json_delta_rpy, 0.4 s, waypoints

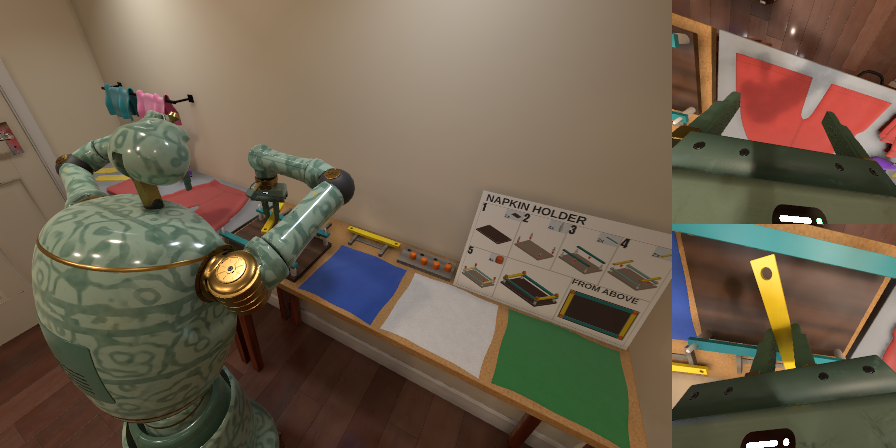R 488 -20 125, 0 -1 -100, -33 94 -1, 21. L 433 356 189, 0 0 -100, 0 100 0, 110. Base. Camera -167 -610 687, 73 39 -57, 47 -88 0

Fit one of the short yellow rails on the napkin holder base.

{"right": {"position": {"x": -17.0, "y": 106.5, "z": -10.2}, "rotation": {"roll": 0.5, "pitch": -0.2, "yaw": -17.8}, "grip": 0.00}, "left": {"position": {"x": -0.3, "y": -0.2, "z": 0.4}, "rotation": {"roll": -0.1, "pitch": -0.1, "yaw": 0.0}}}
